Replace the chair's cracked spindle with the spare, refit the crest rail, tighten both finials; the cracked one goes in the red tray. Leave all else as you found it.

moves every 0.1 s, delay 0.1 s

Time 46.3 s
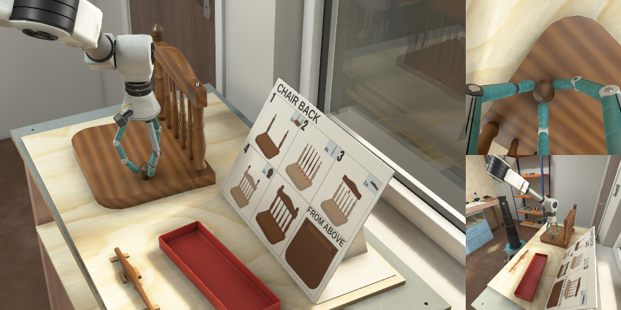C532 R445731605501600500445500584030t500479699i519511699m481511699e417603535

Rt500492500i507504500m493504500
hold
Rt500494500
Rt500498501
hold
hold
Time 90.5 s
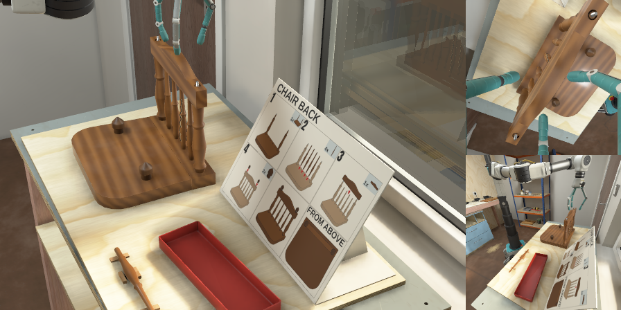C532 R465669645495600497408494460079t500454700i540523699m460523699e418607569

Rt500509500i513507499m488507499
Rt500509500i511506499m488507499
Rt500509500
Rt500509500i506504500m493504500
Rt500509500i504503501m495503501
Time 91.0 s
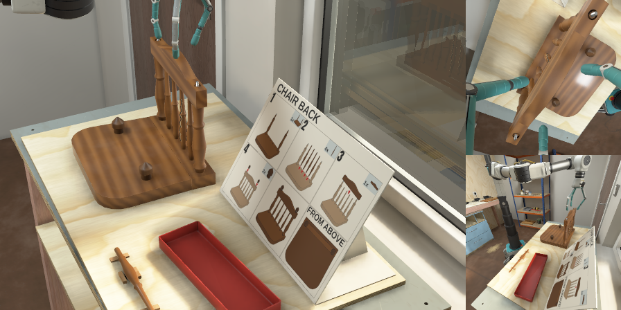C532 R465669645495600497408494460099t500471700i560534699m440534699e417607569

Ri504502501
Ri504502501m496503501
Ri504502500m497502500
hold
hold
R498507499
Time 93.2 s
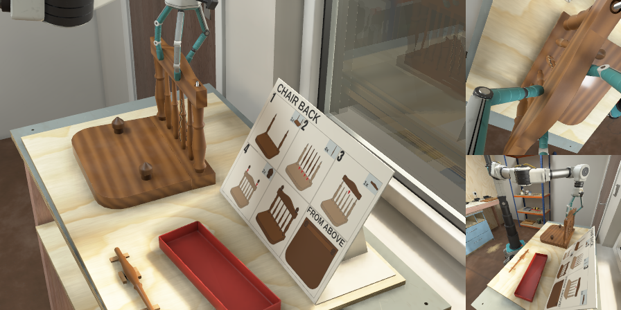C532 R465683645495600498408494460077t500496696i556533701m444533701e417611569

Rt500511496i494494499m505495499
Ri493491500m506493500
Ri492488500m507490500
Ri492485500m508487500
Ri492484500m508485500
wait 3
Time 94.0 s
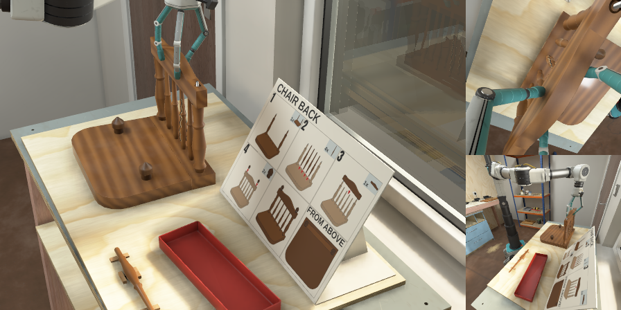C532 R465683645495600498408494460070t500497696i552531700m448531700e417611569

R499488499
R499478499
R499468500500500500500
R498463499e501488507
R497462500
R494466500
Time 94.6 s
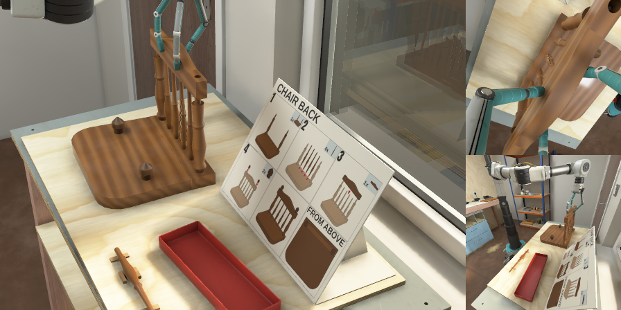C532 R465676645494600498408494460070t500496696i552530700m448530700e417609569

R479479500
R463494500
R452513499
R449528497
R451542495
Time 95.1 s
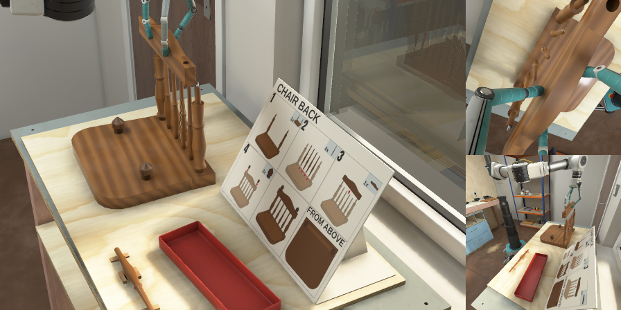C532 R455671646495600498408495460069t500495697i552529700m448529700e418607562

R454550494
R456554493
R457555493
R457555493
R456554493
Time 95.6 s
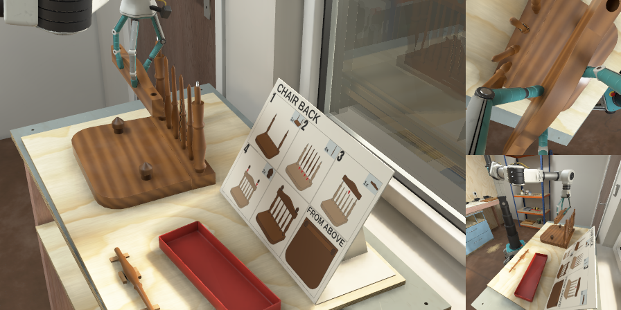C532 R438690644495600498408495460069t500495697i551529700m448529700e418610556

R454552494
R452551494e498511500
R453548495
R458545496
R469539497
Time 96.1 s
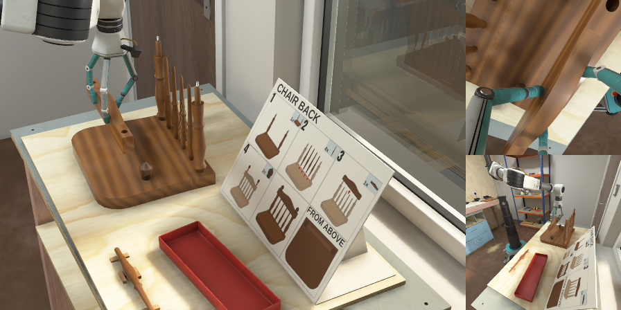C532 R420713642495600498408494460069t500495697i551529700m449529700e417615555

R481532497
R490519498
hold
hold
hold
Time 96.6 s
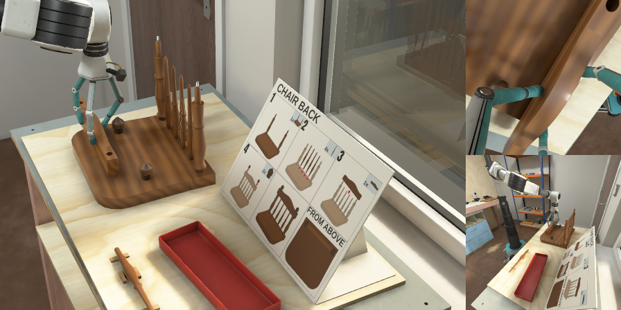C532 R413725641495600498408494460069t500495697i551529700m449529700e416620557

hold
R498502499500501500500
R497506499501501500500
R497507499
R498506499
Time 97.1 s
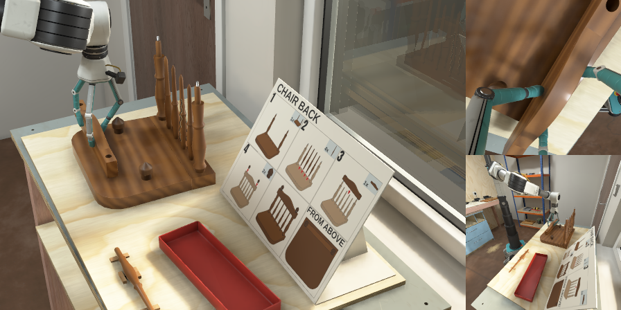C532 R412727641494600498408494461069t500495697i551529700m449529700e416620557

hold
hold
hold
Rt500496498i511507499m489507499
Ri513507499m487507499
Rt500496498i513507498m487507498
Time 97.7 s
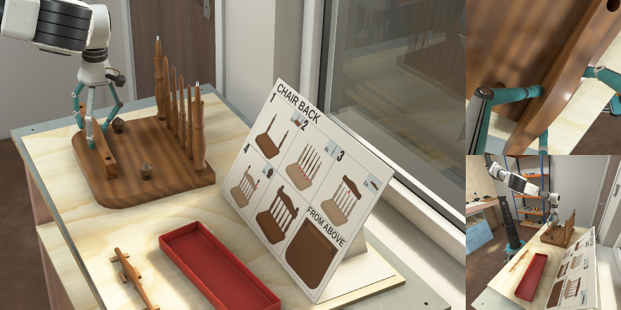C532 R412728641494600499408494461071t500494696i552529700m448530700e416621557

R498500499t500491501i508505499m492505499
Rt500490503i504503500m496503500
Rt500494503i502502501m498502501
Rt500497503i501501501m499501501
Rt500498502
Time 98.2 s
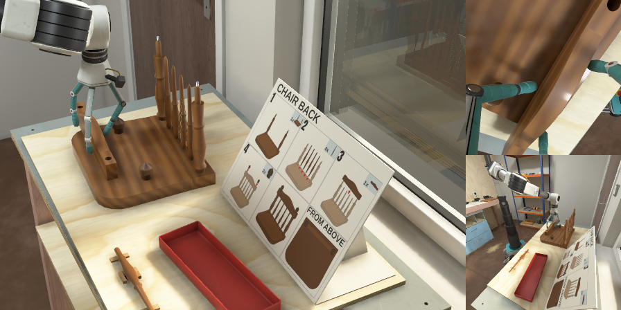C532 R412729641494600499408494461103t500482697i568538699m432539699e416621557

hold
hold
R499487499t500495500i495498500m505497500
R499475499500500499500i490495500m509495500
R501463499502498498500i490494500m510494500
R502459497503495496500i490494500m510494500
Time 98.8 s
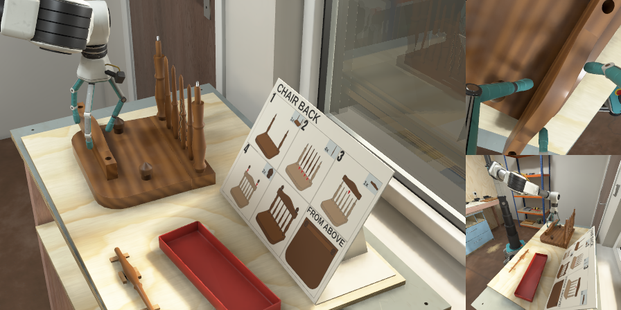C532 R412725641495600499408495461097t500476699i561535700m439535700e416620556

R507463495506489492500i490494500m510494500
R510470492509483487500i490494500m510494500
R512476491511478484500i489494500m510494500
R513480490512476482500i489494500m510494500
R514482490511476481500i489494500m510494500
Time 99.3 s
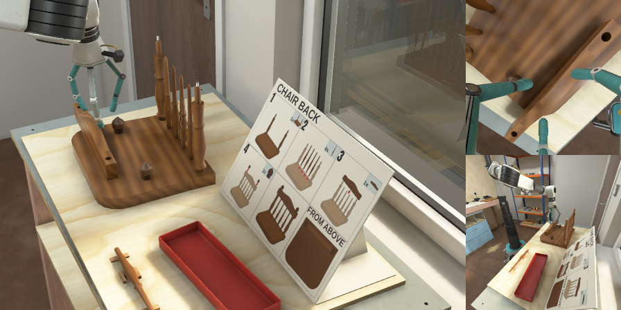C532 R417712640509599510418513444072t500475699i544525700m455526700e418611547

R514483490510476480500i490494500m510494500
R514486490508476479500i490494500m511494500
R513489491508477477500i490494500m511494500
R513492491507478476500i489494500m511494500
R513496491506478476500t500504499i496498499m504498499
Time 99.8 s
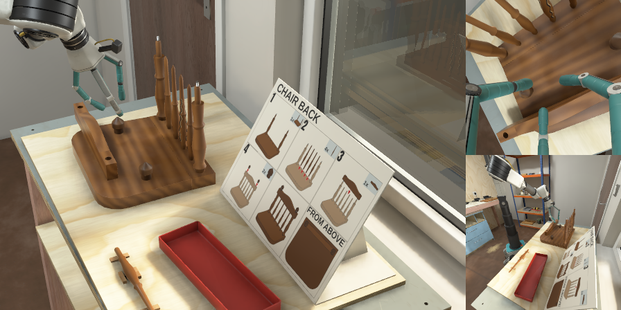C532 R425706637531591529449541425046t500475699i527516700m472516700e417602535

R514499490504479475500t500514496i485491495m515491495
R514503491503480474500t500499500i498499500m503498500
R515505491503481473500t500506498i487493497m513493497
R515507491502481473500t500492503i505503503m496503503
R514508491501482472500t500494502i505503502m495503502
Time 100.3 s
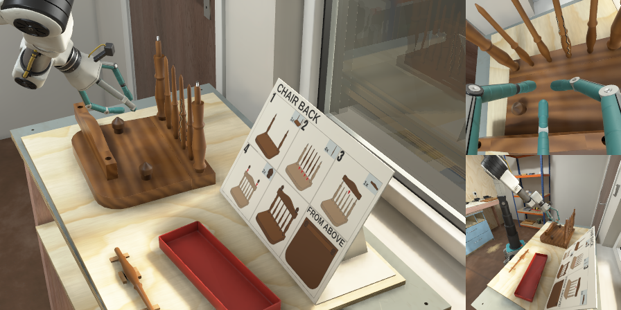C532 R433706635551574544490556418019t500483697i513508697m486508697e416599531

R514508491500483471500t500493502
R514507492499485470500
R515505492499486470500
R515504492498487469500
R515503492498489469500
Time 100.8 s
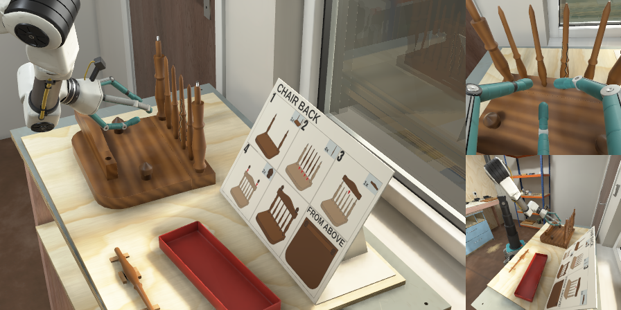C532 R441707632565551557531550419036t500476700i521512699m479512700e416605533

R515501493497490469500
R516500493497492468500
R516499492496493468500
R516498492496495468500e497528513
R516497493496497468500e497528515
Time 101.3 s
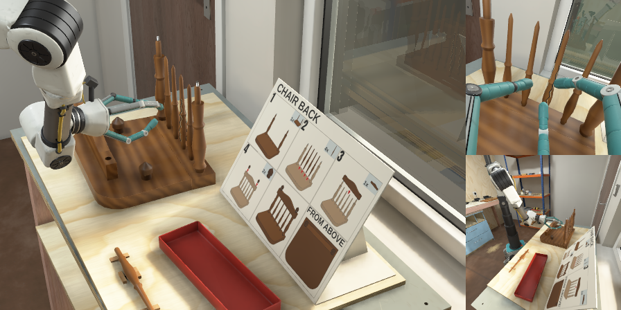C532 R449707629574523564559526423036t500476700i521512699m479512700e415615536

R517498496496498471500
R517498501497499478500
R516498505498500486500
R511498505
R505498504
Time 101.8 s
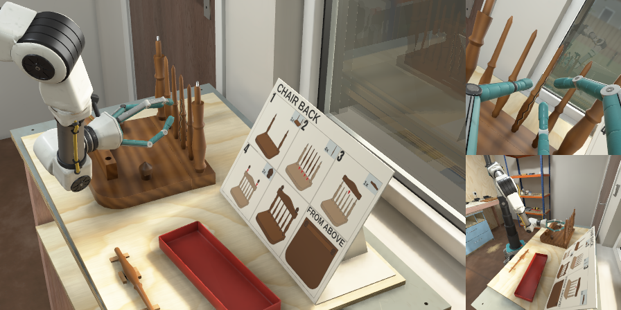C532 R456705629576501565565501424036t500476700i521512699m479512700e414625541

hold
hold
hold
R504498503500500499500
R510499507499500499500
R513499511
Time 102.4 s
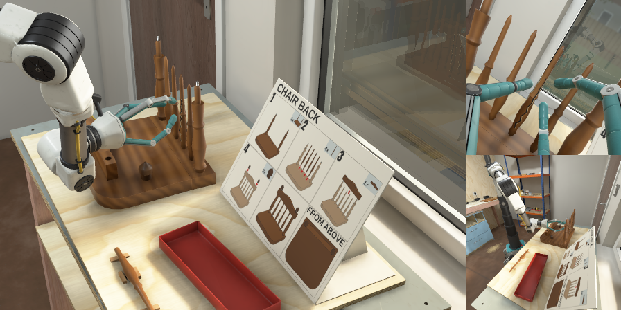C532 R458705630576500565565500424036t500476700i521512699m479512700e414626542

R514499512
R513499512
R511498511
R507498508
R503498504
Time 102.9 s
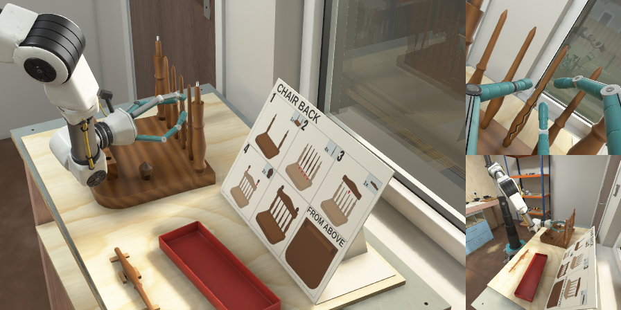C532 R464705635576500565565499424036t500476700i521512699m479512700e414627544

hold
hold
hold
R497498501
R496498502
R495498504501500500500
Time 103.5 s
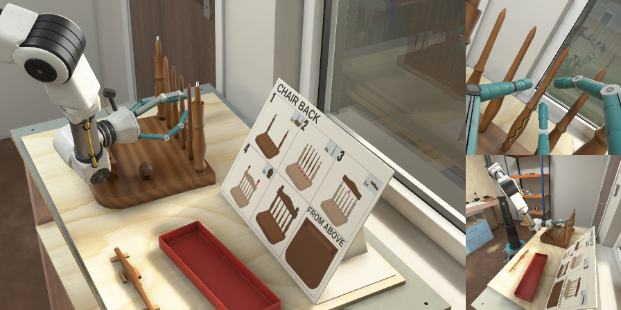C532 R464705636576500565565499424036t500476700i521512699m479512700e414627544

R495498504
R496498503
R497498501
hold
hold
Rt500511501
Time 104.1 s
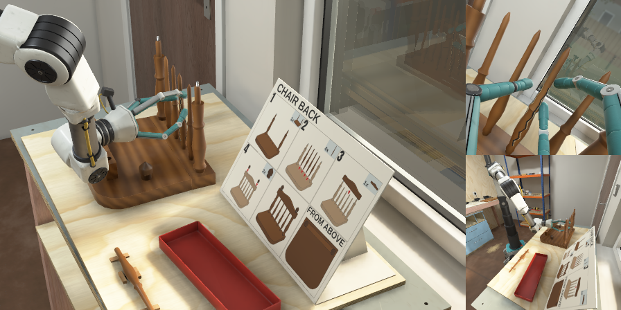C532 R463705638576500565565500424036t500476700i521512699m479513700e414628545

hold
Rt500512500
Rt500511498
hold
Rt500509498
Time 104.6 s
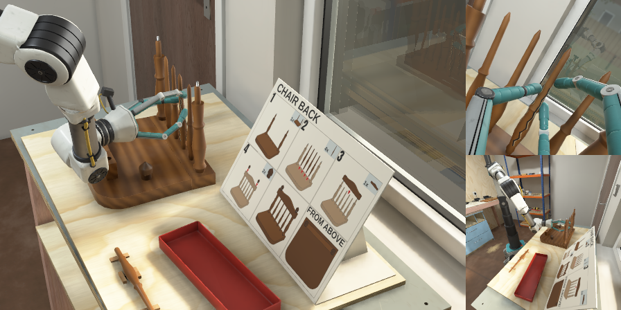C532 R463705638576500565565500424026t500492700i521513700m479514700e414628545

Rt500511497
Rt500513496
Rt500513495
hold
Rt500510495m501495499
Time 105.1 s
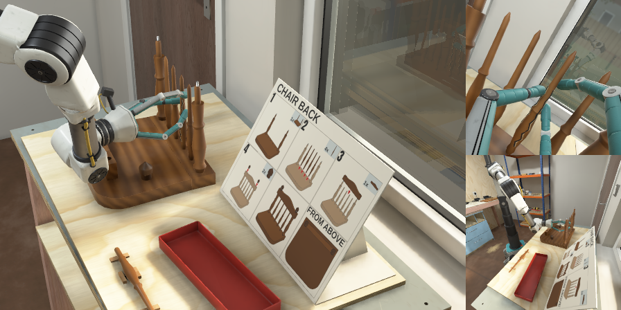C532 R463705638576500565565500424025t500498699i521517700m478517700e414628545

hold
hold
hold
R499488499
R499478499
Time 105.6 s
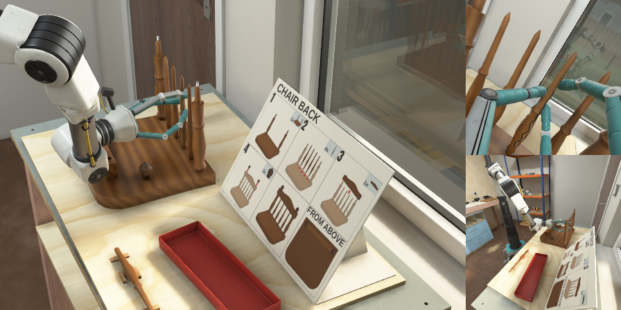C532 R463705638576500565565500424025t500498698i521518700m478518700e414628545

R499468499
R498465498
R498465496501500502500
R497468493503500504500
R495473485507500511500
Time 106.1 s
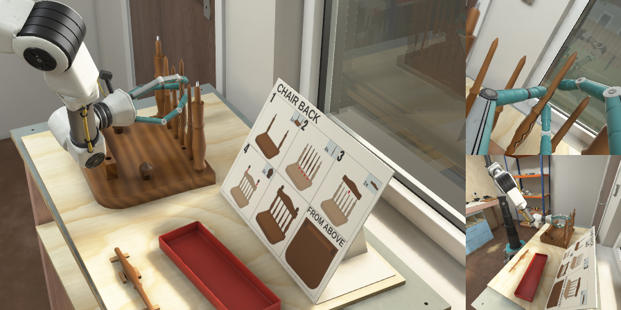C532 R463693637576501565565501424025t500498697i521518700m478518700e415619540

R492478475511500517500
R490481466515501524500
R488483460518502528500
R487484457519504531500
R486485457520505532500
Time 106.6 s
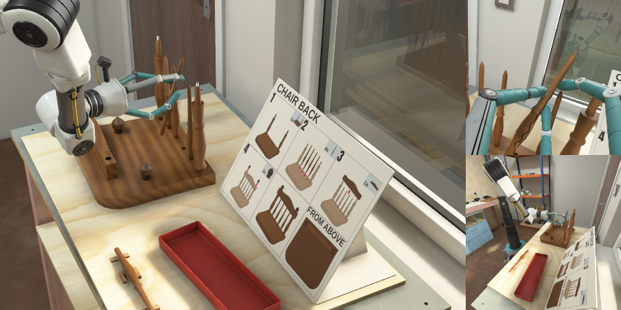C532 R460686626575511565559533426025t500499697i521518700m478518700e416605531

R487486457520506532500
R488488459520507532500
R490491460519509532500e487459477
R491494462519510532500
R493497465518511532500
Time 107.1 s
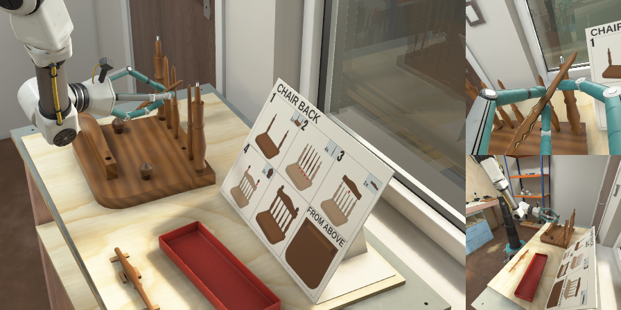C532 R456683609573527563527573437025t500499697i521518700m478518700e412585522

R494500467518512531500
R496503470518513531500
R497506472518515531500
R499509474517516531500
R500511477516517531500
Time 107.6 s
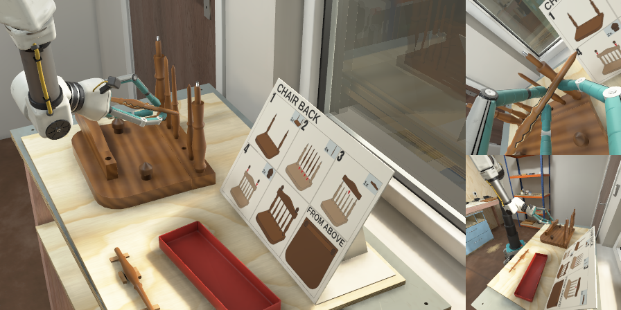C532 R454685595569543559481589458025t500499697i521518700m478518700e406573515

R501514479516518530500e490494485
R502516480516519529500
R503518481515520529500
R504518481514521529500
R503518482514522528500
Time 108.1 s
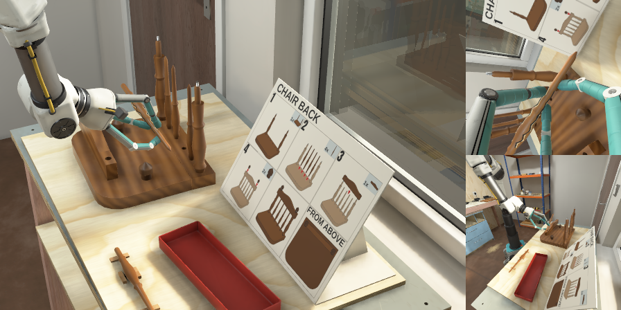C532 R454693586562557553438578489025t500499697i521518700m478518700e402570509

R503518482513523528500
R503518482513524527500
R503518482512525527500
R503518483511526526500
R504517483511527525500
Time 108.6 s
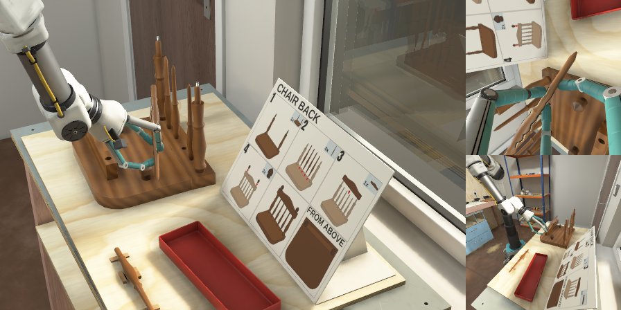C532 R456702578554570546416547526025t500499697i521518700m478518700e399571504

R505516483510528525500
R506515483510528524500
R507515483509529523500
R508515483508530523500
R509514484507530522500
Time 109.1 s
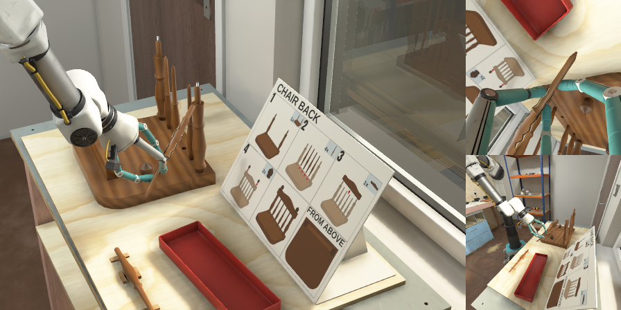C532 R458709570544581538424512564025t500499697i521518700m478518700e398575500

R510513483506531521500
R511512483505532520500
R512512483504532520500
R512512483504533519500
R513511483503534518500
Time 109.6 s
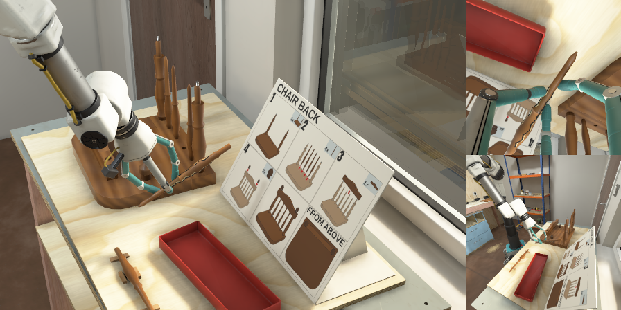C532 R462717561531591526464486592025t500499697i521518700m478518700e402574507

R514510483502534517500
R516509483501534516500
R516509483500535515500
R517508483500535515500
R517508483499536514500
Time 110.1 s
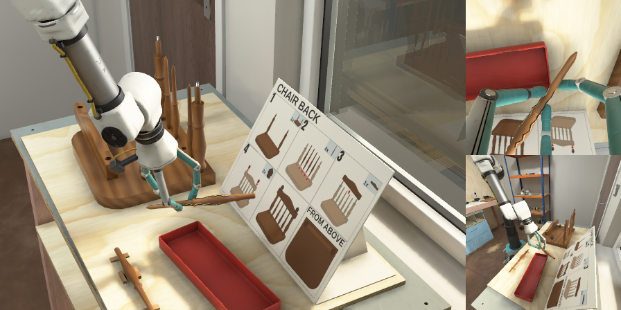C532 R468722553520597516516481597025t500499697i521518700m478518700e409573521

R517508483498536513500
R517509482497536512500
R517509482496536512500e514529527
R517508482495535511500
R516508483494534510500
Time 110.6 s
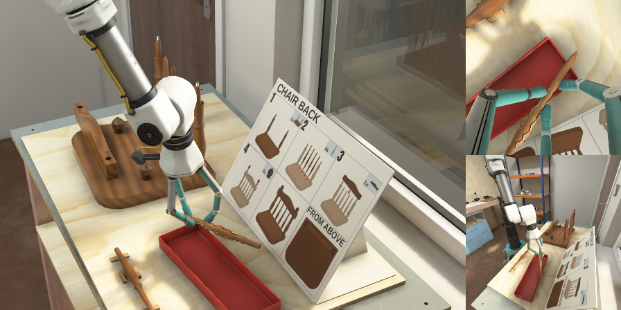C532 R475726545507600505563492577025t500499697i521518700m478518700e415579534

R512510486495527507500
R507512489496519505500
R502509493498510502500
hold
hold
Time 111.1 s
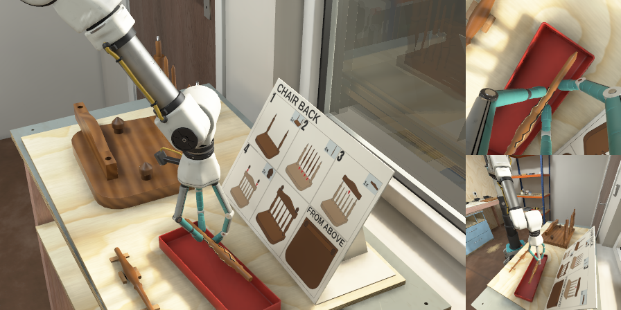C532 R478730541500600499581501558025t500499697i521518700m478518700e416588537

hold
hold
R497507499502500501500
R496514498503499501500
R495519497503499501500
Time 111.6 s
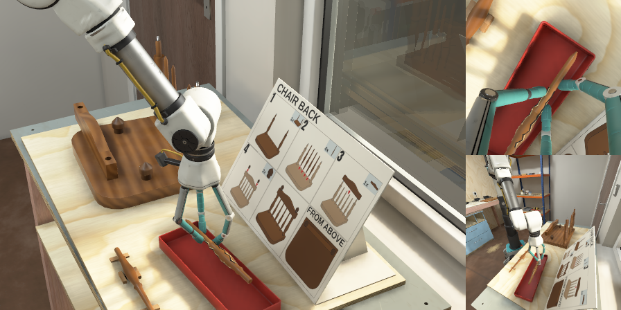C532 R478732541500600500582500558025t500499697i521518700m478518700e417589536

R496519497502499501500
R497518499
R497515500501500500500
R497510499
hold
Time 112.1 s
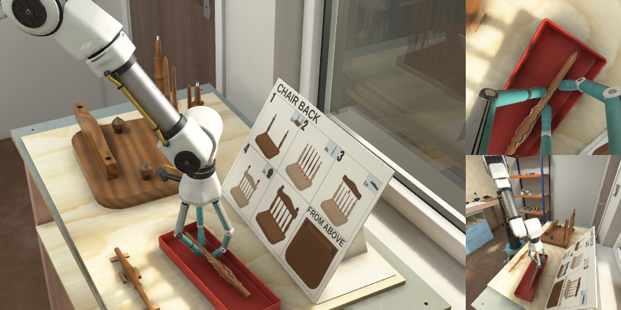C532 R478741541498600503581500558025t500499697i521518700m478518700e416600532

hold
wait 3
R497497500
R496497500
hold
hold
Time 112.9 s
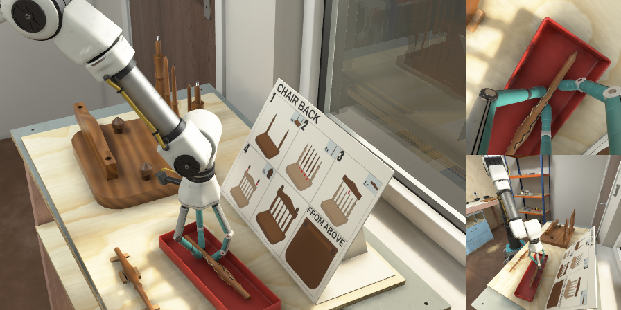C532 R478741541498600503581500558025t500499697i521518700m479518700e416600532

hold
Rt500491502i512507500m488507500
Rt500484504i515509501m485509501
Rt500482504i516510500m484510500
Rt500496501i510504499m490504499
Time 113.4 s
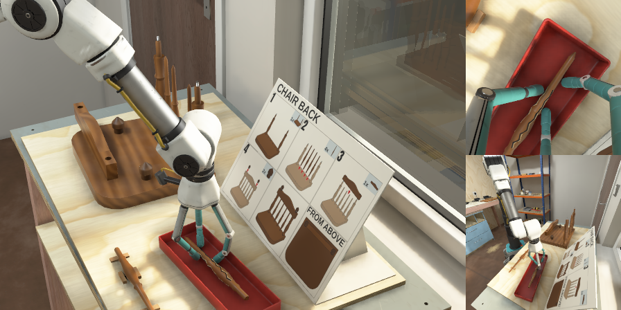C532 R477741541498600503581500558053t500486701i534525701m466525700e416600532

Rt500506499i503498499m497498499
Rt500509499i500495500m500496500
Rt500505499m502496500
Rt500502499i499498500
hold
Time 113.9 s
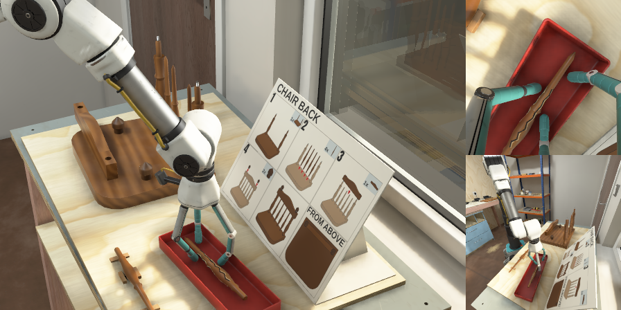C532 R477741541498600503581500558053t500491699i539523700m461523700e416600532

Rm500499500
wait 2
R498486500t500485500i495497500m505497500
R497475499500499500500i490494500m510494500
R496467497500492500500i490493500m510494500
R492467494500483499500i489493500m511494500
R488473489500469499500t500502499i496498499m503498499
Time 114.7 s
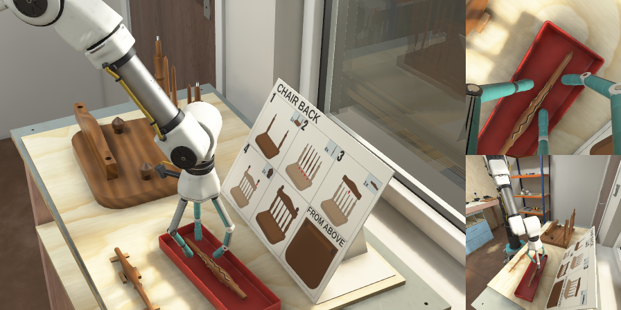C532 R477736540498600503580500560049t500476699i530517700m470517700e416594534

R484480484500457499500t500513496i484491495m515491495
R481485482500449499500t500499501i496498500m503498500
R480489481500446499500t500504499i490494498m510495498
R481491480500445498500t500492502i504502502m497502502
R480494480500445499500t500495501m497502502
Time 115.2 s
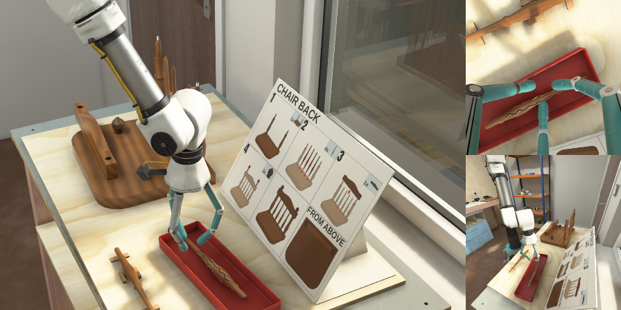C532 R472728535499600502535499594027t500481698i517510698m482510698e415582534

R481497480500444499500
R480501481500444499500
R480504481500444499500
R481505481500444499500
R481505481499444499500
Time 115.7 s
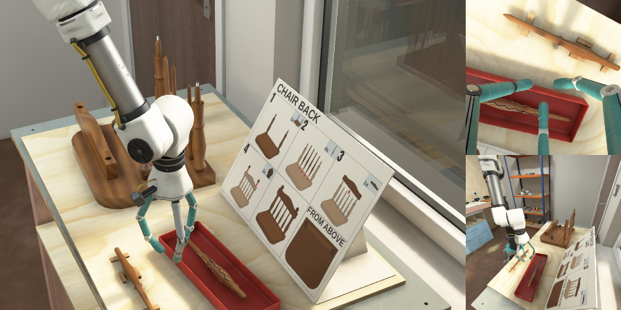C532 R465727527499600501458498591035t500476699i520512699m479512700e412578528

R481504481499444499500
R481503481499445499500
R481501481499445500500
R481500481499445500500
R481499481499445500500
